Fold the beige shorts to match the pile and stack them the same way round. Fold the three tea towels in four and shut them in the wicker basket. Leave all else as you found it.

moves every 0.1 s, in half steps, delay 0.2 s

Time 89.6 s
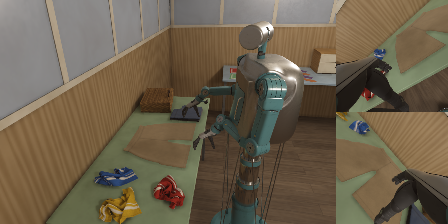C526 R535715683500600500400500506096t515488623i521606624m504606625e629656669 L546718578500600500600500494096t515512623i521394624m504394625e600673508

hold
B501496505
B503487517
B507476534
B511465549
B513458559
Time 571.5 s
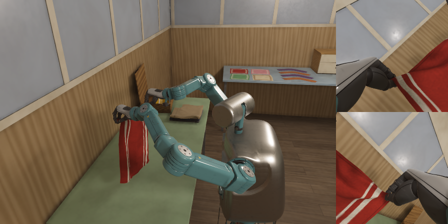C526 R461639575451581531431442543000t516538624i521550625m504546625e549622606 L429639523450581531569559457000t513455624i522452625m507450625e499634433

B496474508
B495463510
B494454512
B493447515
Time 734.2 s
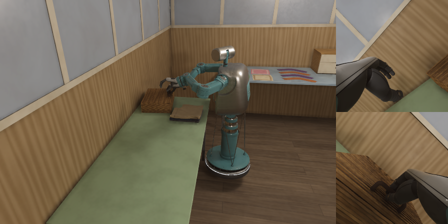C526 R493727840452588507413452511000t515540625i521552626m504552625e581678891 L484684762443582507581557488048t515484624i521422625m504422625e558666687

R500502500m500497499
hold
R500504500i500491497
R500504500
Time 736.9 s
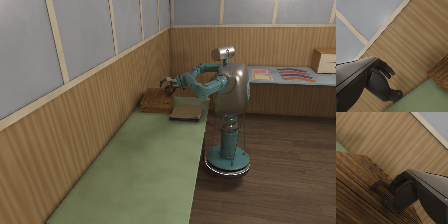C526 R493727840452587507414451512028t516528622i521571626m504572625e581679891 L484684762443582507581557488048t515484624i521422625m504422625e558666687

Rt499475502
R502514499t499474502
hold
R503516501t499475501
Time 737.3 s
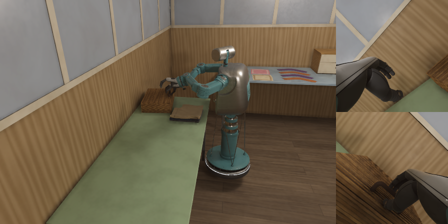C526 R493726840452587507414451512032t515525623i521571626m504572625e581679891 L484684762443582507581557488048t515484624i521422625m504422625e558666687

R504516500
hold
hold
R502518499
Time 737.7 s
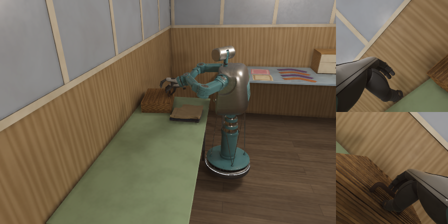C526 R493726840452587506413451512035t515522625i521571626m504572625e581678891 L484684762443582507581557488048t515484624i521422625m504422625e558666687

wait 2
R508504498t500474499i500505500m500505500
R515490499t500470497i500508500m500508500
R524468499t500471497
R531450501e510462520
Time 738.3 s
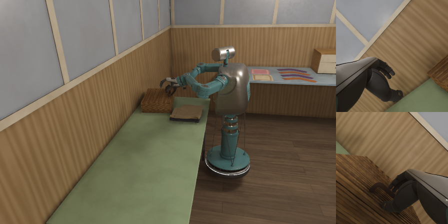C526 R494725840452588506413452512045t515514625i521573626m504574625e581678892 L484684762443582507581557488048t515484624i521422625m504422625e558666687

R534436506t500511501
R534438515t500521502
R535442521t500522502
R534446526e525460534
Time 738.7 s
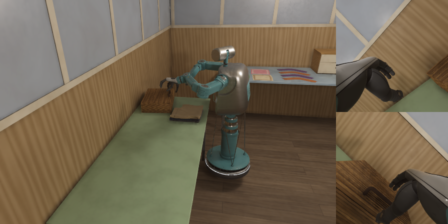C526 R500714841452588507413452511068t515497624i521579626m504579625e583671896 L484684762443582507581557488048t515484624i521422625m504422625e558666687

R534450535501500497500
R536456543500500496500
R536460547499500494500
R534462548
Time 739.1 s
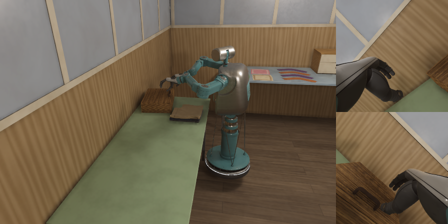C526 R508703847453588507413452511051t515514625i521579626m504580625e588664904 L484684762443582507581557488048t515484624i521422625m504422625e558666687

R534460548500500496500e546474540
R534462548500500496500e550472540
R534462548498500496500e550476536
R533464546498500496500e552480535
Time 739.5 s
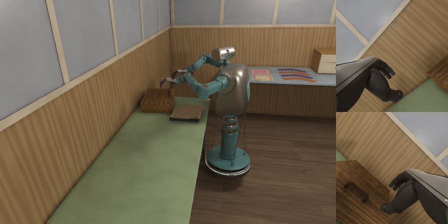C526 R515694858456589506411455511050t515514625i521579626m504580625e597659913 L484684762443582507581557488048t515484624i521422625m504422625e558666687

R527470538500500496500
R520478528
R511488514
hold
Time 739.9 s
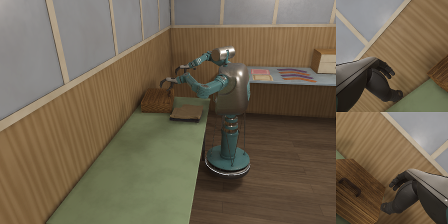C526 R522687867458591506410458511050t515514625i521579626m504580625e608654920 L484684762443582507581557488048t515484624i521422625m504422625e558666687

hold
hold
hold
hold
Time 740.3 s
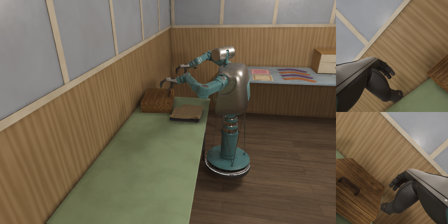C526 R523686868458591506410458511050t515514625i521579626m504580625e610653921 L484684762443582507581557488048t515484624i521422625m504422625e558666687

hold
hold
hold
hold
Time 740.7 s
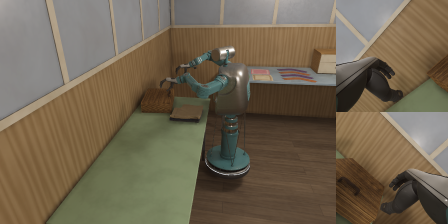C526 R523686868458591506410458511050t515514625i521579626m504580625e610653921 L484684762443582507581557488048t515484624i521422625m504422625e558666687

hold
hold
hold
hold
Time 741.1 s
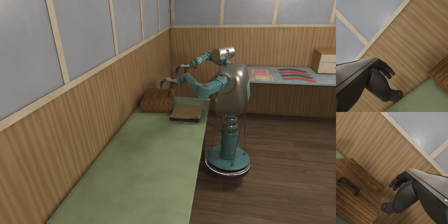C526 R523686868458591506410458511050t515514625i521579626m504580625e610653921 L484684762443582507581557488048t515484624i521422625m504422625e558666687

done
